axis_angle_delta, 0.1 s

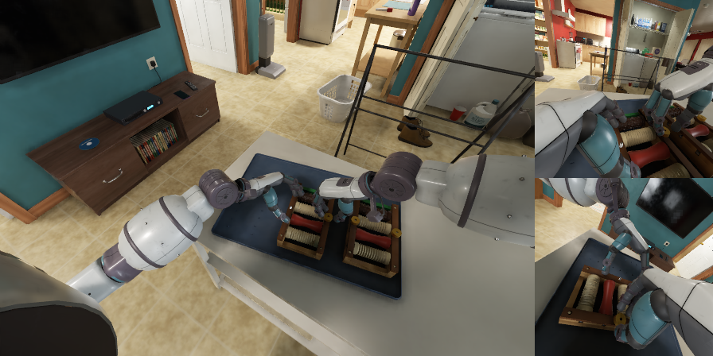R 588 -16 870, -1 -6 -100, 31 95 -6, 26, tips 21 35 153, 34 81 155, 9 81 155. L 584 107 859, 1 -67 -74, -99 7 -8, 84, tips 22 -6 153, 34 -110 155, 9 -110 154. Camera 169 27 1472, 61 23 -76, 36 -93 0

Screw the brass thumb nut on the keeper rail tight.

right position: 0.2 0.1 0.0; rotation: 0.02 0.04 1.00 15.0; gripper: 2.6; thumb: 0.0 0.0 0.0; index: 0.0 0.0 0.0
left position: 0.0 0.0 -0.6; rotation: 0.23 -0.97 -0.07 0.9; gripper: 8.6; thumb: -0.9 0.3 -0.2; index: 0.0 -0.1 0.0; middle: 0.0 0.0 0.0
